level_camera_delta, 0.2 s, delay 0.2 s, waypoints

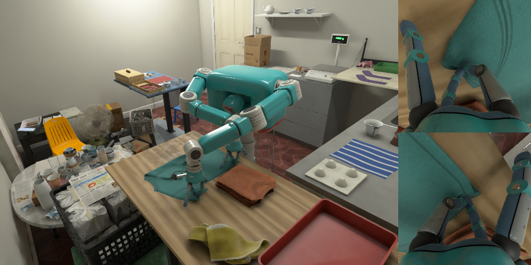R 125 744 1083, 0 100 0, 62 0 -78, 0, tips 0 0 121, 89 0 114, 0 5 126, -88 0 115. L -66 745 856, -2 100 -3, -87 0 49, 0, tips 0 4 125, 88 0 116, 0 -8 124, -92 0 112. Base. Camera 760, -3 46 89, 100 7 0

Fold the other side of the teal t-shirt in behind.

R498500500500500500500t500524479i491500505m500458460r506500504 L500495500500500500500t500468473i498500502m500541461r509500506 B500500501
